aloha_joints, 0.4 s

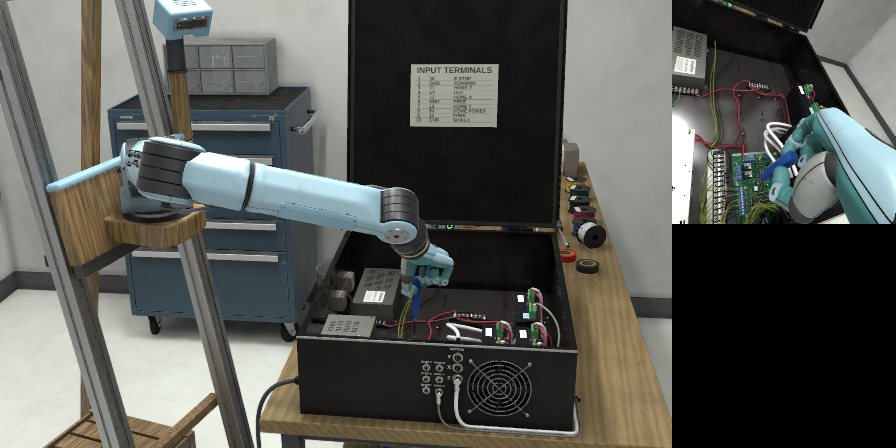R joints 54 75 74 91 144 -53 126, 805 -76 954, -15 8 -99, 32 95 3, 3, tips 18 33 106, 18 58 108, 6 45 64, -10 43 58, -22 41 53. Torso joints 684. Camera 1310 -1494 1633, -40 85 -34, 91 42 -3
[0.941, 1.301, 1.285, 1.593, 2.516, -0.921, 2.204, 0.03, 0.018, 0.033, 0.106, 0.018, 0.058, 0.108, 0.006, 0.045, 0.064, -0.010, 0.043, 0.058, -0.022, 0.041, 0.053, 0.684]

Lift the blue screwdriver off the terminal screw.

[0.941, 1.301, 1.286, 1.592, 2.516, -0.921, 2.204, 0.00, 0.017, 0.036, 0.105, 0.019, 0.053, 0.105, 0.006, 0.045, 0.064, -0.010, 0.043, 0.058, -0.022, 0.041, 0.053, 0.684]
